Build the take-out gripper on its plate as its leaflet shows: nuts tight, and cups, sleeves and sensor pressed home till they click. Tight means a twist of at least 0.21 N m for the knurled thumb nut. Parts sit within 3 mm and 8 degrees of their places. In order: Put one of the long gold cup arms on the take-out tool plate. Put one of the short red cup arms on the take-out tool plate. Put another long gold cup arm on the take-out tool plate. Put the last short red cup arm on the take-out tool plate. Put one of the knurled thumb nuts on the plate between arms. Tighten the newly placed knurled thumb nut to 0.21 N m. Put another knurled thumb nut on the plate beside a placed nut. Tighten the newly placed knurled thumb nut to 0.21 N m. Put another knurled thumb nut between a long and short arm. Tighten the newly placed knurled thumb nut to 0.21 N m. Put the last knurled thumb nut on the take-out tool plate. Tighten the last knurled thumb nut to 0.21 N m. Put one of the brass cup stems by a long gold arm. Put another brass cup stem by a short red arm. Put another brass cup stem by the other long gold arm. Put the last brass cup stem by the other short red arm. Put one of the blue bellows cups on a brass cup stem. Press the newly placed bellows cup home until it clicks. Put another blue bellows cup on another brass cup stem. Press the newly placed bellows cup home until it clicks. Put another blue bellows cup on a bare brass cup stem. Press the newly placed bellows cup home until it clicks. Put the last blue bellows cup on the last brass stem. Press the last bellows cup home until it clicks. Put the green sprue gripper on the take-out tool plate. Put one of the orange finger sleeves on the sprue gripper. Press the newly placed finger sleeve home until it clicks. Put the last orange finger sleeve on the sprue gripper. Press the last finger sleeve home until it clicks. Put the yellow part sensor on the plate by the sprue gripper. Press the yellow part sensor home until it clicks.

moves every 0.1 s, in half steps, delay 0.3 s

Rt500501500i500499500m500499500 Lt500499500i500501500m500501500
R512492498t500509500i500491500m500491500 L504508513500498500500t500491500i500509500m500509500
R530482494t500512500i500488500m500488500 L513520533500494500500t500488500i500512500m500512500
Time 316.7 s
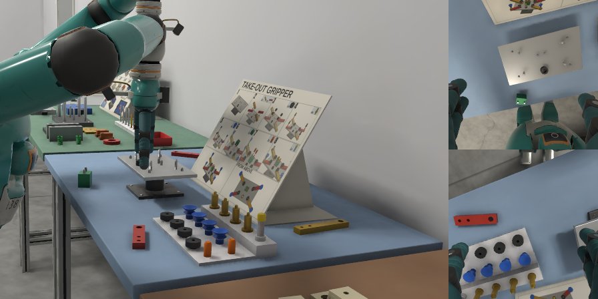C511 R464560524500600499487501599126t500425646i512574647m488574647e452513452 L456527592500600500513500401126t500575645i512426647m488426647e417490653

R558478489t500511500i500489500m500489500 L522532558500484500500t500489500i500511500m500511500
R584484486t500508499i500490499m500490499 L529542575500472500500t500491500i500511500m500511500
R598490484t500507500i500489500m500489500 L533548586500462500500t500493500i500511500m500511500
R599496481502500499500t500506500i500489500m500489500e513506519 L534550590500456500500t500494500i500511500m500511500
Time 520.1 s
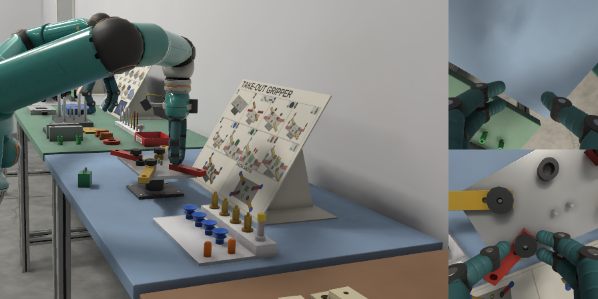C511 R476570568500600500488500599030t500477645i512523647m488523647e455507497 L413555666500600500443500418041t500530645i512471646m488471646e347514698

R501500502500384500500e504512501
R500502500500384500500
R501500502499382498500e504512499
R501500502499382498500
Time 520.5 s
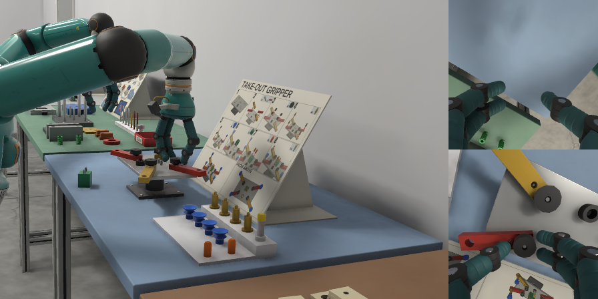C511 R477570568500600500411500546030t500477645i512523647m488523647e456512497 L413555666500600500443500418041t500530645i512471646m488471646e347514698

R499500503500384500500t500503501i500496500m500496500e503508503
R499502503500384500500t500507501i500493500m500493500
R499498503499392498500t500505499i500496499m500496499
R500500500500434500500t500512495i500490497m500490497
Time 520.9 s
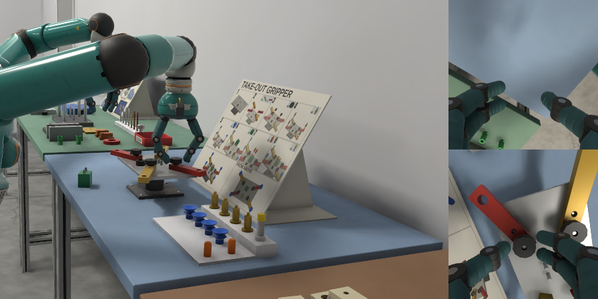C511 R477570568500600500404500472030t500477645i512523647m488523647e457514497 L413555666500600500443500418041t500530645i512471646m488471646e347514698

R500500500500488500500t500518492i500486495m500487495
R499500498500548500500t500518492i500486495m500486495e497492499
R499498498500592500500t500519492i500486495m500485495
R499498498500612500500e493480498
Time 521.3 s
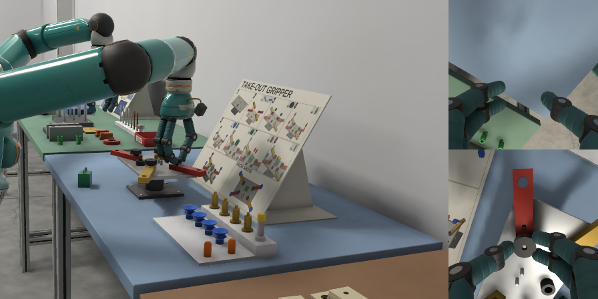C511 R477570569500600500436500423019t500482645i512517646m488517646e458517497 L413555666500600500443500418041t500530645i512471646m488471646e347514698

R501498497500616500500
R499498498500616500500
R499498496501618502500e495486497
R499498496501618502500
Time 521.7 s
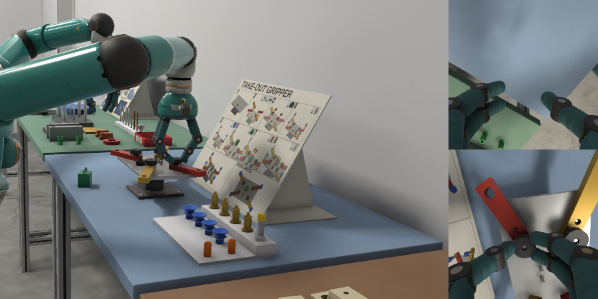C511 R477570569500600500402500478017t500482644i512516645m488516646e457514497 L413555666500600500443500418041t500530645i512471646m488471646e347514698

R499498496500616500500e494482500
R497498499500616500500
R497498499500616500500e494484502
R497498499501616502500
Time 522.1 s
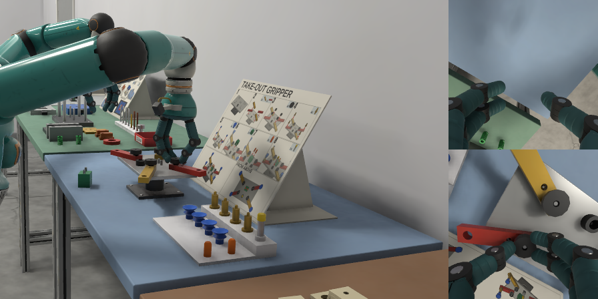C511 R477571568500600500420500560017t500483644i512516646m488516646e456512497 L413555666500600500443500418041t500530645i512471646m488471646e347514698

R497498499501616502500e492480503
R497498499500616500500
R497498499500616500500e491478505
R498498501501616502500
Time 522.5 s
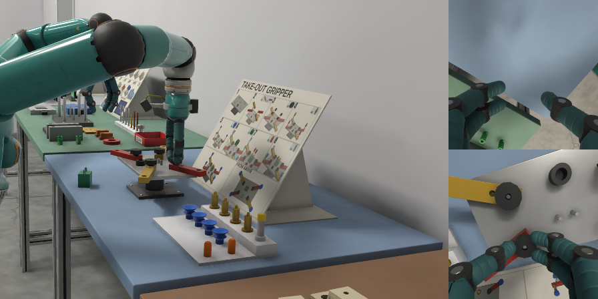C511 R476571568500600500492500600017t500483644i512516646m488516646e455509497 L413555666500600500443500418041t500530645i512471646m488471646e347514698

R498498501501616502500
R498498501500616500500e492480507
R498498501500618500500
R498498501501616502500e491478510
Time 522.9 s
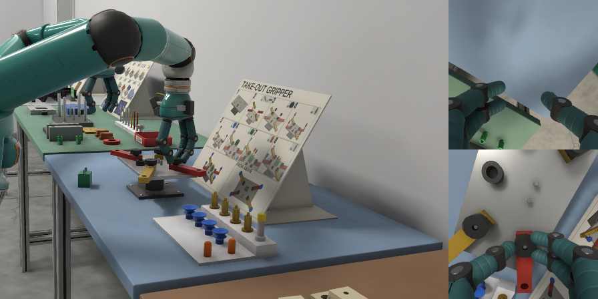C511 R476571568500600500570500571017t500483644i512516646m488516646e453504497 L413555666500600500443500418041t500530645i512471646m488471646e347514698

R501498502501616502500i500486495m500484494
R501498502500616500500e489476510
R500498500500614500500
R500498500501598502500
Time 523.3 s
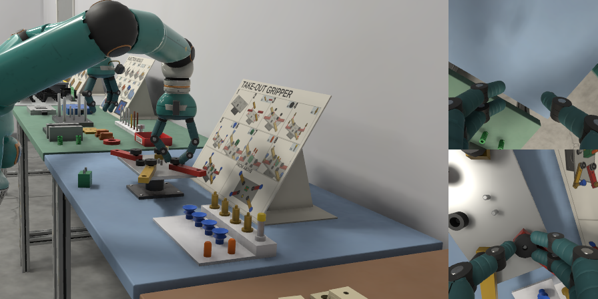C511 R476571568500600500600500494017t500483644i512516646m488516646e452500499 L413555666500600500443500418041t500530645i512471646m488471646e347514698

R500498500501576502500e492486507
R499498498500544500500
R497498499500518500500
hold
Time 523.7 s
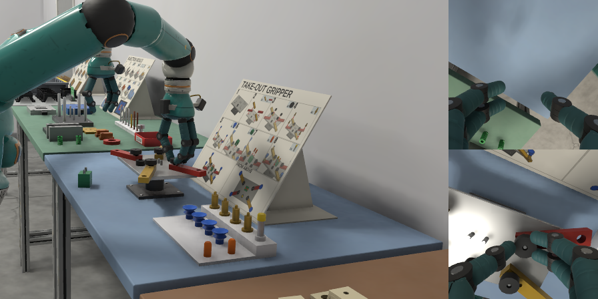C511 R476571569500600500565500424017t500483645i512516646m488517646e449496501 L413556666500600500443500418041t500530645i512471646m488471646e347514698

hold
R497496499500500500500t500509497i500493498m500491497
R497496499500496500500t500501500i500499500m500499500
R497494499500494500500t500499500i500501500m500502500
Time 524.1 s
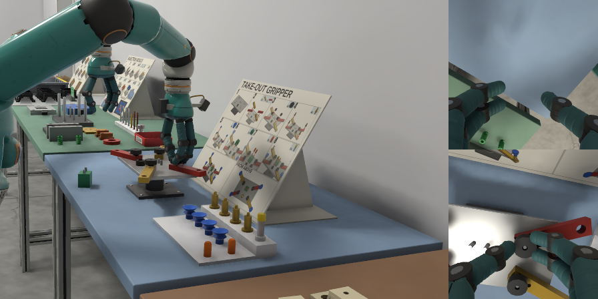C511 R476571569500600500560500420017t500482645i512516646m488517646e449495502 L413555666500600500443500418041t500530645i512471646m488471646e347514698

R499492498500494500500t500498500i500503500m500503500
R499480496t500497499i500504499m500503499
R504468492500498500500t500501499i500499499m500499499
R515472476500492500500t500499500i500502500m500502500
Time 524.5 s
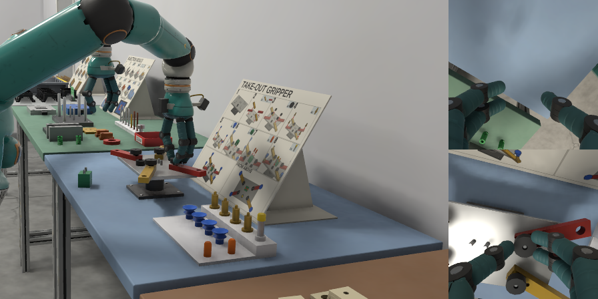C511 R476570569500600500562500422021t500480645i512518647m488519647e449495501 L413555666500600500443500418041t500530645i512471646m488471646e347514698

R527482455500484500500t500499500
R541496433500470500500t500498501e497510454
R549506420500458500500
R553514414500450500500i500501500
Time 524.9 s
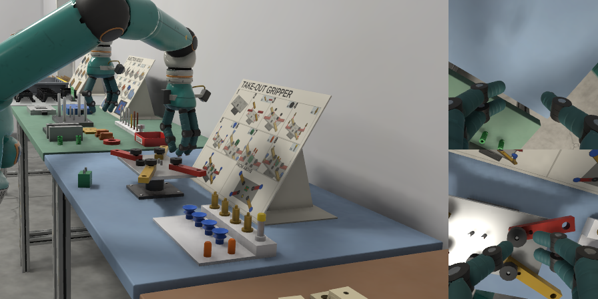C511 R478565565501600500566500425024t500479645i512520646m488520646e448494499 L413555666500600500443500418041t500530645i512471646m488471646e347514698

R553520414498448501500t500499500
R551522420498450501500
R545524428500458500500e498524463
R535526442499472498500e497516473
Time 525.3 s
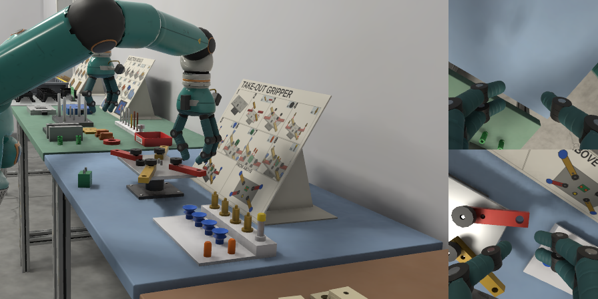C511 R489566548500600500586500449027t500478646i512521646m488522646e448499488 L413555666500600500443500418041t500530645i512471646m488471646e347514698

R523524461499484498500
R513516481
hold
hold
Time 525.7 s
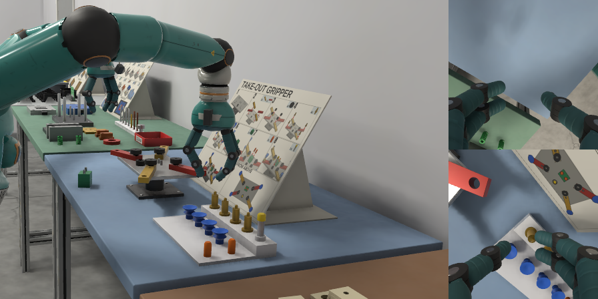C511 R497571534500600500596500474028t500477645i512522646m488522646e448504480 L413555666500600500443500418041t500530645i512471646m488471646e347514698

hold
hold
R499518498t500503500i500497500m500497500
R501536496t500503500i500498500m500498500
R501540496t500503500i500497500m500497500
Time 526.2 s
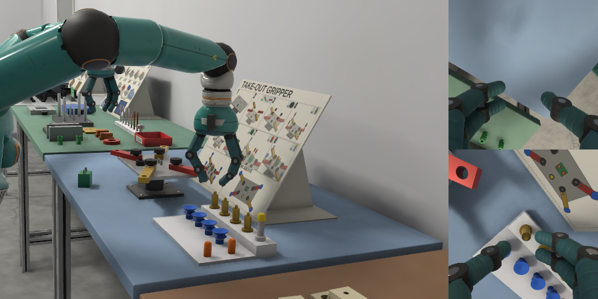C511 R498573533500600500597500475028t500477645i512522646m488522646e448505479 L413555666500600500443500418041t500530645i512471646m488471646e347514698

R500534500t500502500
R500526500t500506498i500496499m500496499
R500520500t500501500i500499500m500499500
R500510500t500499500
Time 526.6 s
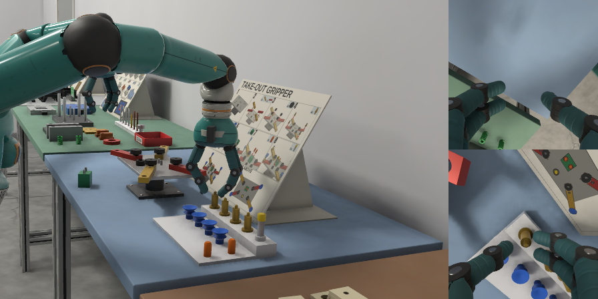C511 R498579532500600500597500475023t500480645i512519646m488519646e449507478 L413555666500600500443500418041t500530645i512471646m488471646e347514698

R500504500i500501501m500501501
hold
Rt500504500i500496500m500495500
Ri500495500
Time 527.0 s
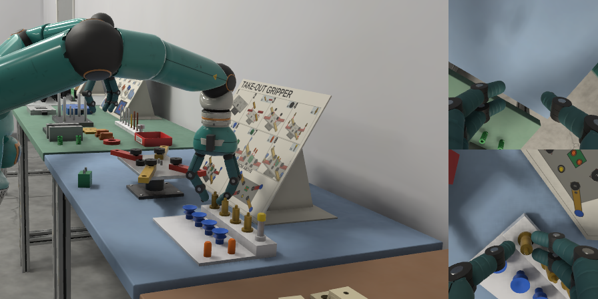C511 R498583532500600500597500475020t500481645i512518646m488518646e450509478 L413555666500600500443500418041t500530645i512471646m488471646e347514698

Ri500495500m500494500
Rt500504500i500495500m500495500
Rt500504500i500495500m500495500
Ri500495500m500495500
Rt500504501i500494500m500495500
